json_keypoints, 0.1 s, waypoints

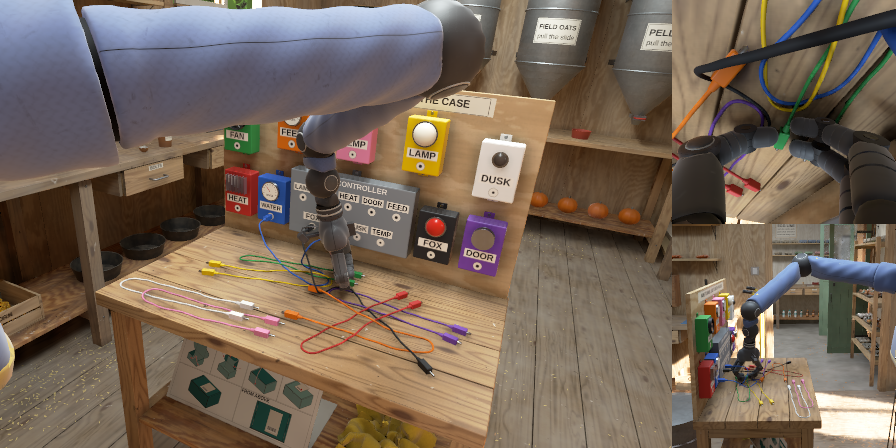R 841 -217 6, 15 -22 -96, 84 55 1, 13, tips 0 -18 158, 15 16 159, -15 17 160. Base. Camera -7 -684 542, 80 48 -37, 54 -84 8
{"arm": {"points": [822.3, -190.7, 121.4, 827.1, -226.4, 5.8, 854.3, -208.5, 6.0], "thumb": [0.0, -18.2, 158.3], "index": [15.2, 16.4, 158.6], "middle": [-15.2, 17.3, 160.3]}, "base": [0.0, 0.0, 0.000]}

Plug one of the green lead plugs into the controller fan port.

{"arm": {"points": [821.2, -191.4, 118.0, 829.3, -225.3, 2.5, 850.0, -211.6, 2.7], "thumb": [0.0, -13.5, 158.3], "index": [15.2, 13.3, 159.7], "middle": [-15.2, 12.3, 159.9]}}
